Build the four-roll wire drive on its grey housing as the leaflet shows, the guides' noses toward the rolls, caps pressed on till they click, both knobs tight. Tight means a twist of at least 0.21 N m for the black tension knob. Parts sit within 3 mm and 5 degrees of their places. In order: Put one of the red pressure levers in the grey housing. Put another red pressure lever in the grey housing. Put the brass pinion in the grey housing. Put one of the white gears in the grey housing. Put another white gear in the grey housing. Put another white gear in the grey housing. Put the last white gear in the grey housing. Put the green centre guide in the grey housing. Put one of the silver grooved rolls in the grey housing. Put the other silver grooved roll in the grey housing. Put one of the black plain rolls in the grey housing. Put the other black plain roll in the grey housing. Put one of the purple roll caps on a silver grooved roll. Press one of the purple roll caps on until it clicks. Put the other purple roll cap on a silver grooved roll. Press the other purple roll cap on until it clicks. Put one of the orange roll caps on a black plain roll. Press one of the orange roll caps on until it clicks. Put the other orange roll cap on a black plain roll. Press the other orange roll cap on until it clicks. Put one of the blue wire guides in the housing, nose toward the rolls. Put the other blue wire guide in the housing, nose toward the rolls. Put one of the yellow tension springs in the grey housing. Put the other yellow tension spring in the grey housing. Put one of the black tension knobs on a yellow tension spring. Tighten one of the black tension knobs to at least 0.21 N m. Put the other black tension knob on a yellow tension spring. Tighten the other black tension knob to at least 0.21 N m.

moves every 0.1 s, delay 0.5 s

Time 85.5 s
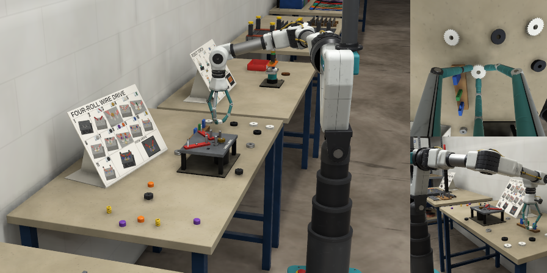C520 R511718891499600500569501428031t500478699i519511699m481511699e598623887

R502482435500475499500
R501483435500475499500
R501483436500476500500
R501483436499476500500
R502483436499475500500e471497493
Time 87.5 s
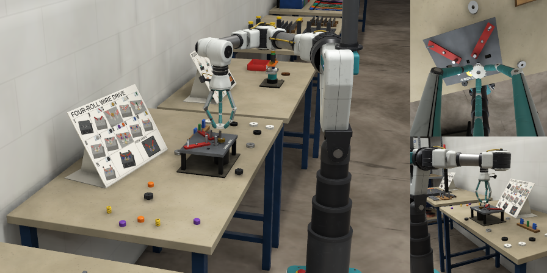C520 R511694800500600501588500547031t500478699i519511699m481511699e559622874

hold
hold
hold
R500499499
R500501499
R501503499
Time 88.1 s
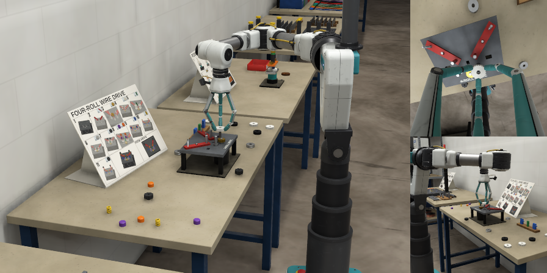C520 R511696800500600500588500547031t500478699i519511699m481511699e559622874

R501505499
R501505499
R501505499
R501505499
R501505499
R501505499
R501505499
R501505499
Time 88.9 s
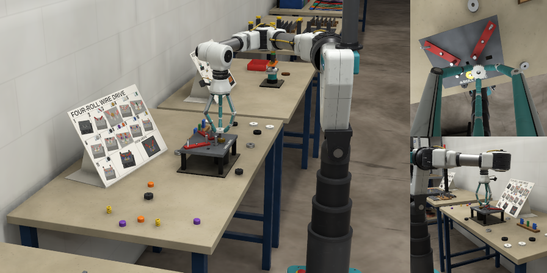C520 R511697800500600500588500547031t500478699i519511699m481511699e559623874

R501505499
R501505499
R501505499
R501505499
R501505499
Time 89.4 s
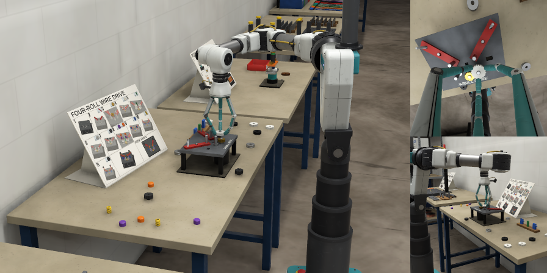C520 R511700800500600500588500547031t500478699i519511699m481511699e559624874

R501504499
R501503499
hold
hold
Rt500505499i493495497m506496498
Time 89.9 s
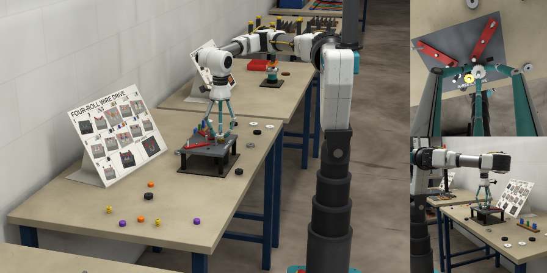C520 R511703800500600500588500547031t500478699i519511699m481511699e559625874

Rt500502499i497498499m502499499
Rt500499500i501500500m499500500
Rt500499500i501501500m499501500
R501499499t500498500i502501500m499501500
R501497498t500498500i502501500m498501500
R501490498t500496500i503502500m497502500
R501482499i504502500m497502500
R501470500
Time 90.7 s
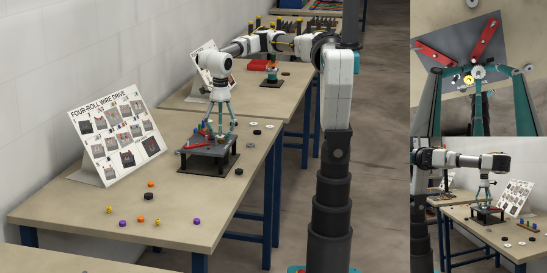C520 R511705800500600500588500547034t500476699i520512699m479512699e559626874

R503460503500503500500t500499501m499501501
R509455512500507500500
R516458523500512500500
R524475537500514500500
R530494547500516500500
R533509552500516499500
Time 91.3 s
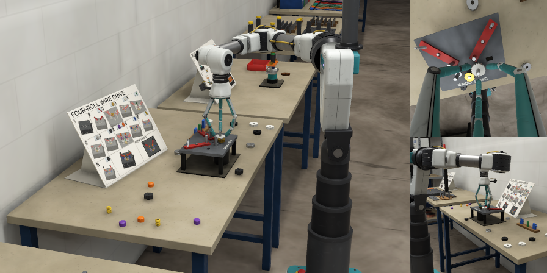C520 R511699800500600500588500547044t500472699i525514699m476514699e560624874

R534514553500516499500
R533516553501515499500
R533517553501515500500
R533518553501516500500
R533518553500516500500
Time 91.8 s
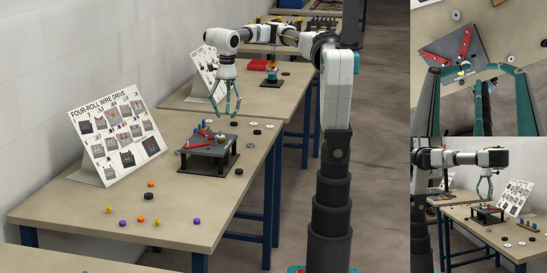C520 R519686812499600500595501531045t500471700i525514699m475515700e574619881

R533517553500516500500e567494497
R533517553500515500500e562494493
R533517552501515500500e559496491
R533517552501516500500
R533517553501516500500
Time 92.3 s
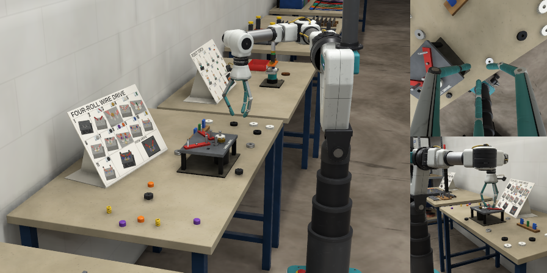C520 R533693837500600500600500507045t500471700i525514699m475515700e606619888

R534517553500516500500
R533517553500515500500
R533518552501515500500e530497488
R530520549501515500500e524501490
R527523543501514500500
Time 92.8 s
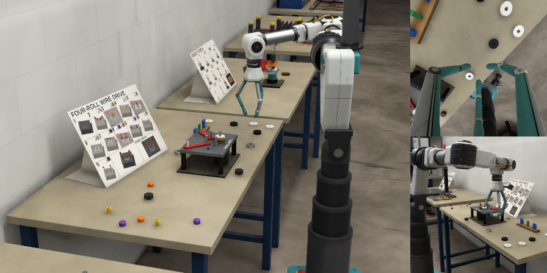C520 R548702861500600500598500483045t500471700i525514699m475515700e633616885

R521526533501512500500
R515527523501509500500
R508525513
R504520506
R502514501500501500500
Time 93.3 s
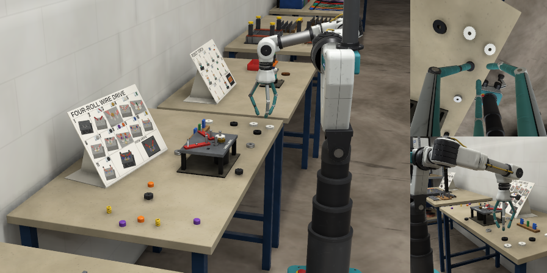C520 R563711886500600500591500459045t500471700i525514699m475515700e649614879

R501508499
R500504499
R500501499
hold
hold
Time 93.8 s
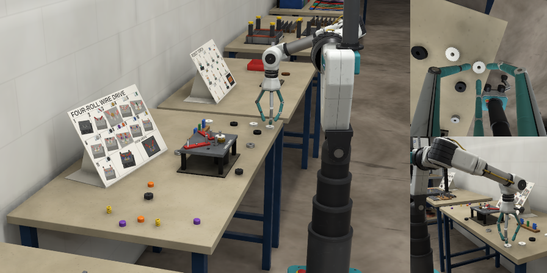C520 R569722896500600500586500448045t500471700i525514699m475515700e650614879

R500504499
R500508500
R500509500
R500507499
hold
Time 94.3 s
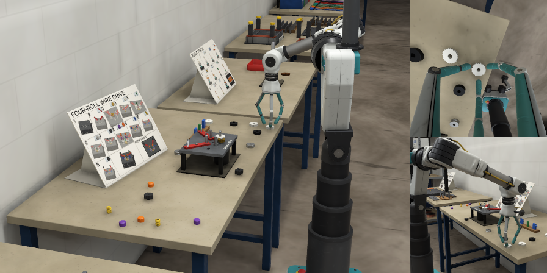C520 R569725896500600500585500448045t500471700i525514699m475515700e649614879

hold
Rm499500500
hold
hold
Rt500506500i496498501m504497500
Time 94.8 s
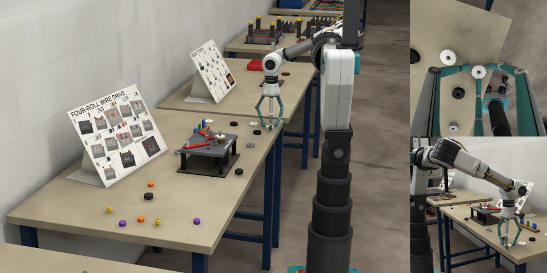C520 R569729897500600500585500448045t500471700i525514699m475515700e647614880

hold
Rt500506500i496498500m505497500
Rt500506500i495497500m505498500
Rt500506500i495497500m505498500
Rt500502499i497498499m503498499
Rt500506498i492495497m508494497
Rt500510496i486492495m513491495
R500496498t500512496i485492495m514491495
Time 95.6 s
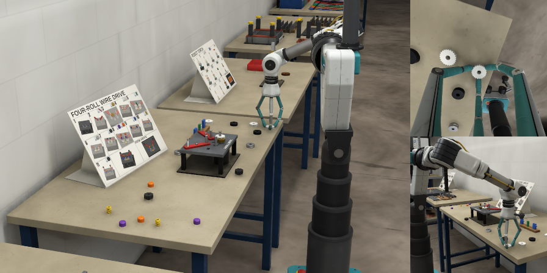C520 R569729897500600500585500448034t500478700i521513700m479512700e647614880

R499489497500499501500m514492495e505504498
R495483490501496501500i486491495
R489478479501492500500t500510497m515491495
R482477465500488500500
R476477455500485499500
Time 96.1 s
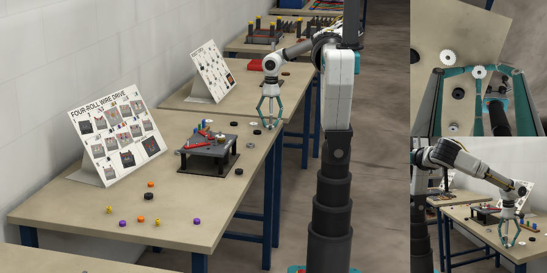C520 R569729897500600500585500448031t500480699i520512699m481511699e647614880

R472479448500483500500
R471480445500482500500e475507509
R470482444500481500500
R470482444500481500500
R470482444499481499500
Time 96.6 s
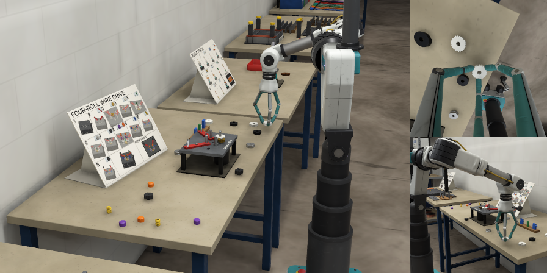C520 R564721888499600501590501457031t500480699i520512699m481511699e648614880

R470481445499482499500
R470482445499482500500
R471482444500482500500
R471482444500481500500
R471481444500481500500
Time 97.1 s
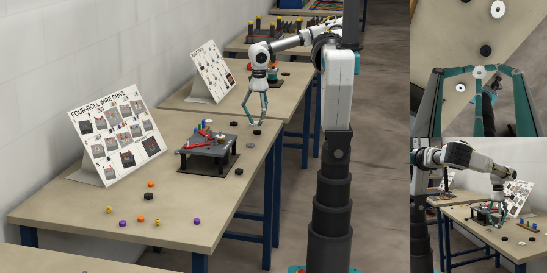C520 R551713864499600501599501485030t500480699i520512699m481511699e636616884

R471482444499481500500e439504497
R471482444499482500500e437500493
R471482445500482500500
R471481445500482500500
R471481444500481500500
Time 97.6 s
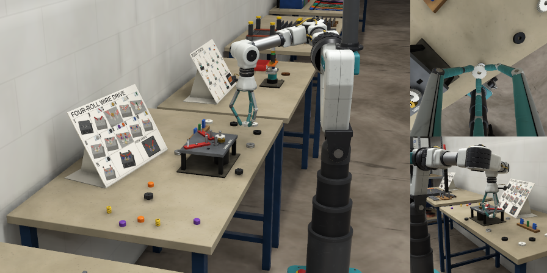C520 R537705840500600501599500514030t500480699i520512699m481511699e613619888

R471482444500481501500
R472484446500482501500
R474486448499483501500
R476490453499485500500
R480495460500488500500e463497474
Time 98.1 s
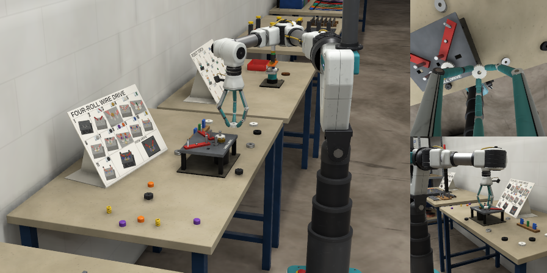C520 R523697815500600500591500542030t500480699i520512699m481511699e582620884

R485502470500492500500
R491508480500495501500
R496510490
R499509496
R501505498
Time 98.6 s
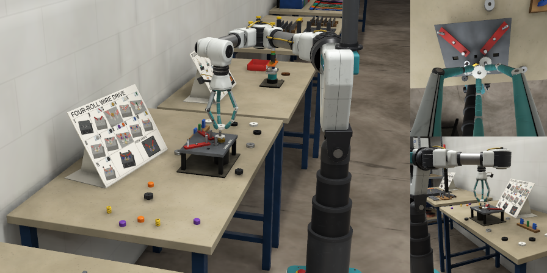C520 R511691792500600500577500564030t500480699i520512699m481511699e554620871

R501502499
R501500499
hold
hold
hold
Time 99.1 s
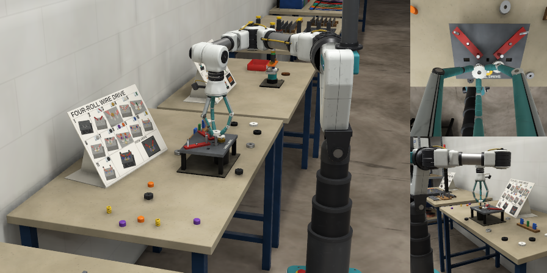C520 R507695785500600500572500569030t500480699i520512699m481511699e546620864

hold
Ri485492495
R500499498
R500499497
R500501497
R500503498
R501505499
R501505499
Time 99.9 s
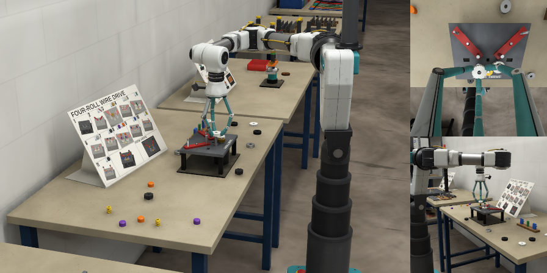C520 R507696785499600500573500569030t500480699i520512699m481511699e546621865

R501505499
R501505499
R501506499
R501506499
R501505499
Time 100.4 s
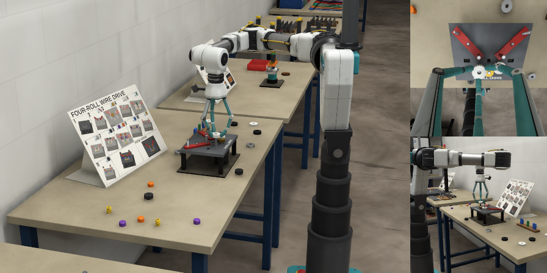C520 R507697785499600500573500569030t500480699i519512699m481511699e546621864

R501505498
R501505498
R501505499
R501505499
R501505499
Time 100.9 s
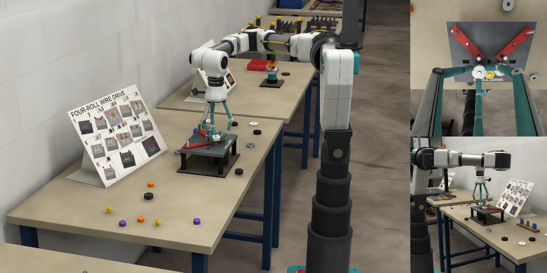C520 R507700785499600500573500569030t500480699i519512699m481511699e546623864

R501505499
R501504499
R501503499
hold
Rt500509497i486491495m516492494
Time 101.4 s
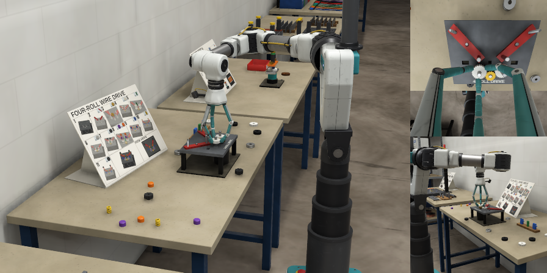C520 R507703785499600500573500569030t500480699i519512699m481511699e546624864

hold
hold
Rt500508499i489494497m511494497
Rt500503499i496498499m504498499
Rt500499500i500501500m499500500
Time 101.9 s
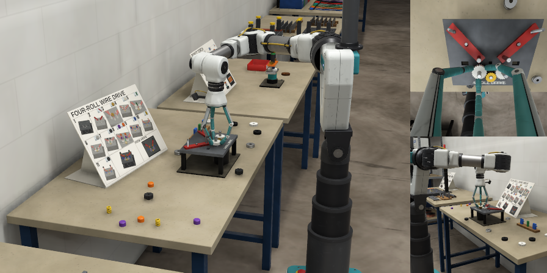C520 R507704785499600500573500569030t500480699i519512699m481511699e546625864

Ri501501500m499501500
R501499499t500498500i501501500m499501500
R501497499t500498500i502501500m498501500
R501490499t500494500i504502500m496502500
R501482499
R501470499500501500500t500496500
R502461501500503500500m499501500
R505452510500507500500e511478509
R510451521500512500500
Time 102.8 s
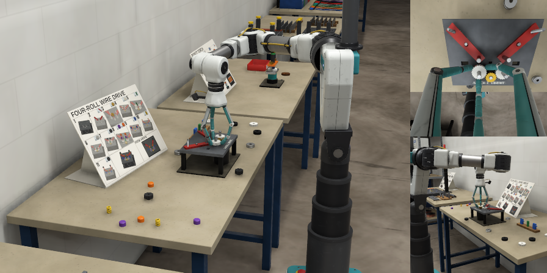C520 R507704785499600500573500569036t500477699i522513699m479512699e546625864

R515462537500515499500
R520478549500516499500
R522493557501516499500
R523502559501516500500
R523507558501515500500
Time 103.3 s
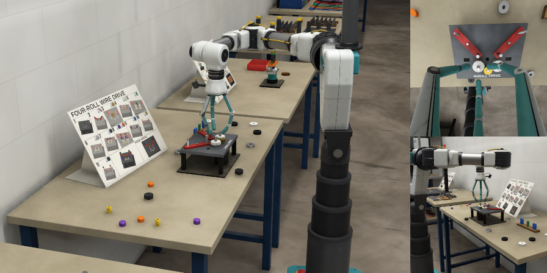C520 R507691786499600500575501566045t500471699i525515699m475515699e547619865

R522510558500515500500
R522513557500516500500
R523515557500516500500
R523516557501516500500
R522516557501516500500
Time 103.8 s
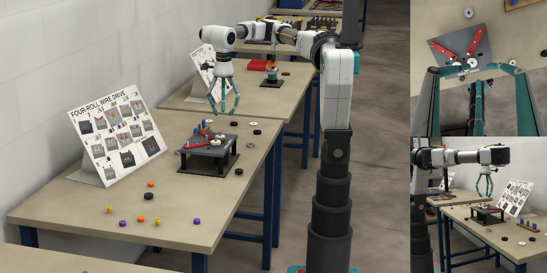C520 R515682808499600500589500546046t500471699i525515699m475515699e568616879

R522516557501516499500
R522516557501516500500
R522515558501516500500e549500499
R522515558500515500500e545500497
R522515558500515500500e539501496
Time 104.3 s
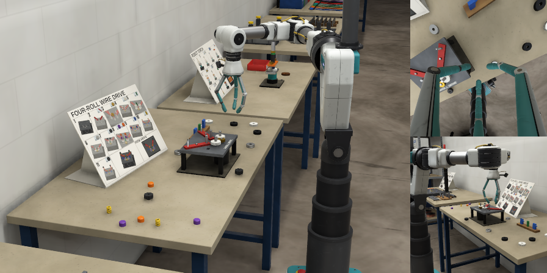C520 R525688835499600500597501523046t500471699i525515699m475515699e597618887

R522516557500516500500e535500495
R523516557501516500500
R522516557501516500500
R522517557501516500500
R521519555501516501500
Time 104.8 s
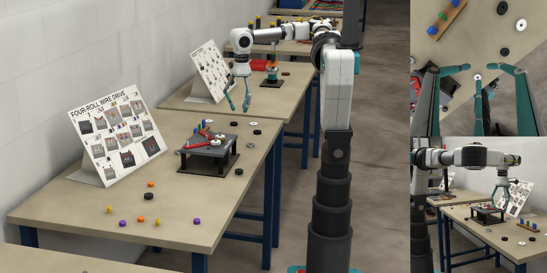C520 R535696861500600500600500498046t500471699i525515699m475515699e620618887

R520525549501515501500e509502498
R517530541501514500500e503503499
R511532529501511500500e497504501
R508532519501509500500
R504526509
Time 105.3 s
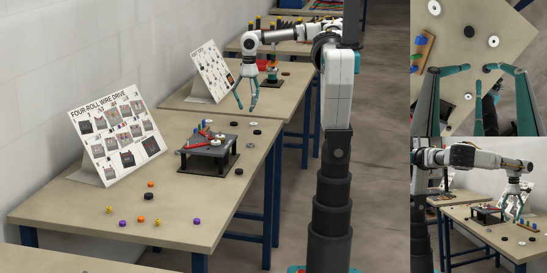C520 R544704888500600499596500473046t500471699i525515699m475515699e633617885

R503520503
R501514500
R501508499
R500503499
R501501498500501500500
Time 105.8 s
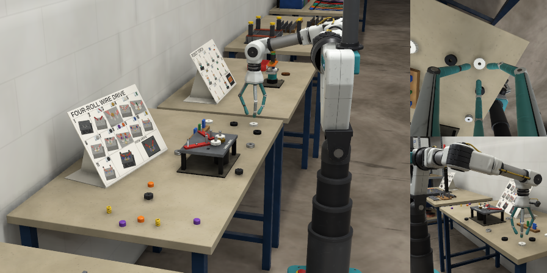C520 R551718906500600500589500454046t500471699i525515699m475515699e634618885

hold
hold
R500498499
hold
hold
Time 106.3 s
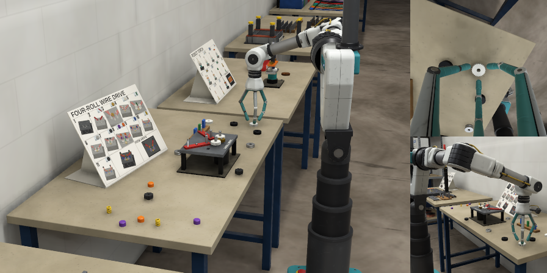C520 R551725907500600500588500453046t500471699i525515699m475515699e632618885

R501501498
R501504498
R501507498
R501508499
R501506498
R501504498
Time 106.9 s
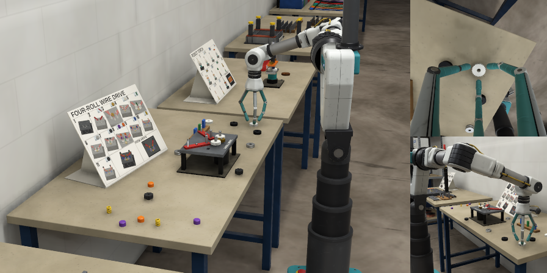C520 R551725907500600500588500452046t500471699i525515699m475515699e632618885

hold
hold
hold
Rt500502500i498499500m502499500
Rt500504500i496498500m504498500
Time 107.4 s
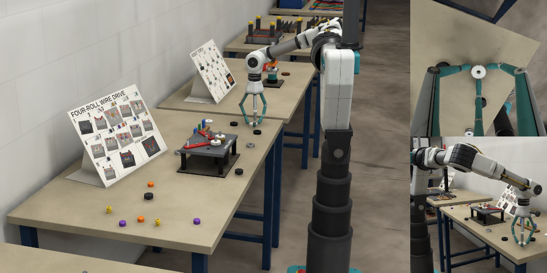C520 R552728907500600500588500452046t500471699i525515699m475515699e631618885

Rt500504500i496498500m504498500
Rt500504500i496498500m504498500
Rt500504500i496498500m504497500
Rt500504500i496498500
Rt500500501i499499500m501499500
Rt500504499i494496498m506496498
Rt500509497i489493496m511493496
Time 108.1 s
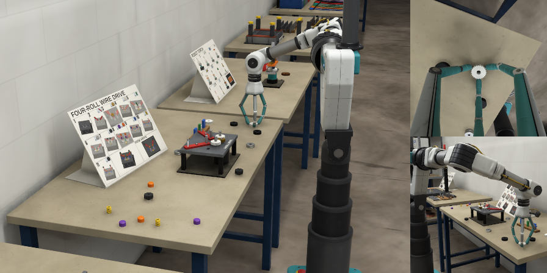C520 R551729907500600500588500452038t500474699i522513699m478513699e631618885

Rt500511496i486492495m514492495
R501497499
R500492497
R498486494
R494480484500498501500
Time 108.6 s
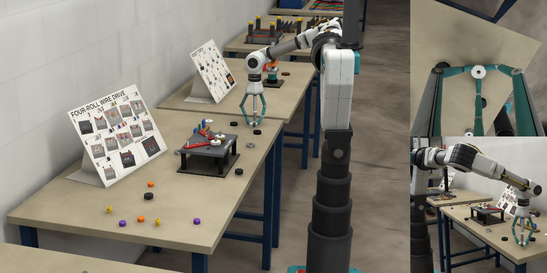C520 R551729907500600500588500452032t500477700i520511699m481511699e631618885

R489477472
R482476459500497500500
R478478450500496499500
R476480445500496499500
R475481444500496500500
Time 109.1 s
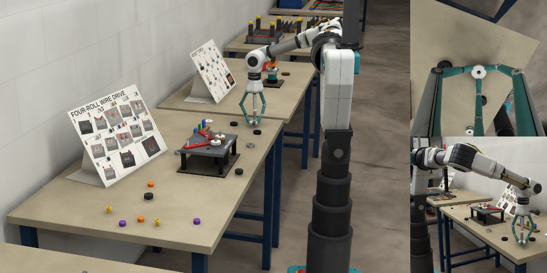C520 R551726906500600500588500452031t500479698i519511699m481511699e631618885

R475481443500496500500
R475481443500496500500
R475481443500496500500
R474481443499496500500
R474481443499496500500
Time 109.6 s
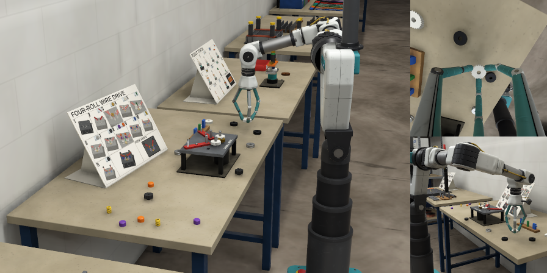C520 R542717886500600501590501457031t500479698i519511699m481511699e628618886

R475482443499496500500
R475482444500496500500e454501499
R475482444500495500500e451498496
R475481444500495500500
R475482443499496500500
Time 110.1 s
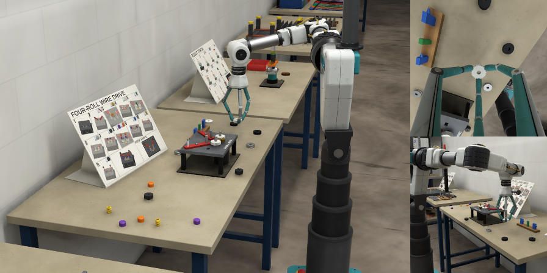C520 R530709861500600501593501463031t500479698i519511699m481511699e615619888

R476482443499496500500
R476482444500496500500
R477483446500496500500
R478485449500497500500
R481488456500497500500
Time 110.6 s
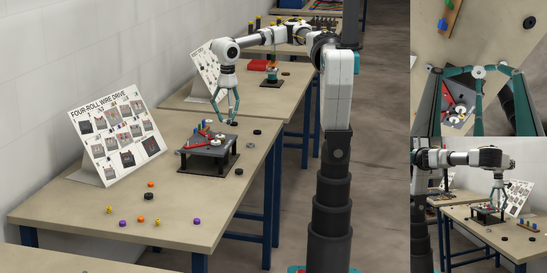C520 R518701836500600501595501469031t500479698i519511699m481511699e593619886

R484492463
R489498473
R493503482499499501500e487499491
R497505491
R500505496
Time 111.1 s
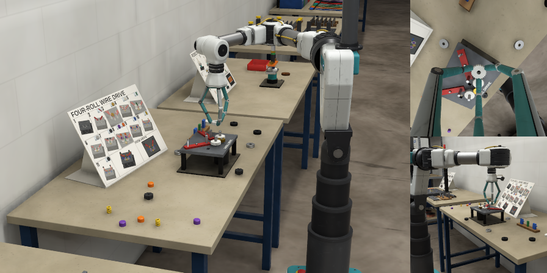C520 R507694812500600500597500475031t500479698i519511699m481511699e568618878

R501503499
hold
R501500499
Rt500508498m514493496
R501499499501500500500
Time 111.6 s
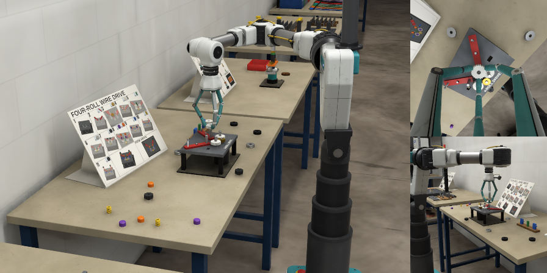C520 R502694802500600500597500477031t500479698i519511699m481511699e557617872

hold
hold
hold
R501499499
hold
R500501499
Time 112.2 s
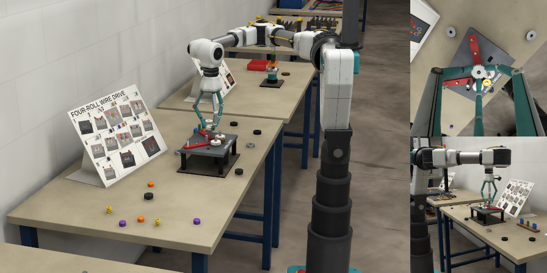C520 R502695802499600500597501477031t500478699i519511699m482512699e557618872

R500503499
R501505499
R501505498
R501505498
R501505499
R501505499
R501505499i486493496
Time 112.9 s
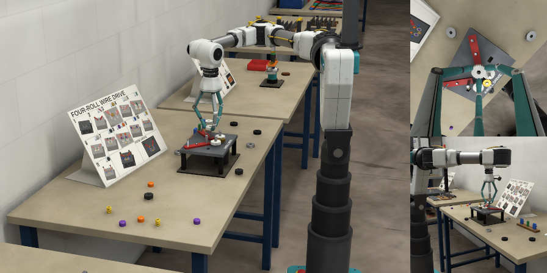C520 R502696803500600500597501477031t500478699i519511699m482512699e556618872

R501505499
R501505499
R501505499
R501505499
R501505499
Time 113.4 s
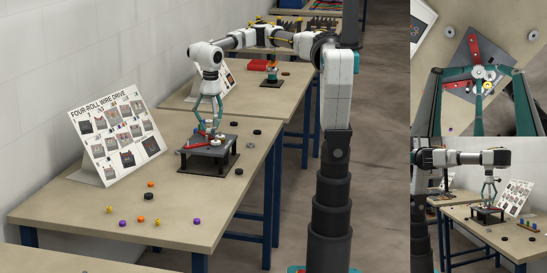C520 R502699802500600500597500477031t500478699i519511699m482512699e556619872

R501505499
R501505499m513492495
R501505499
R501504499
hold
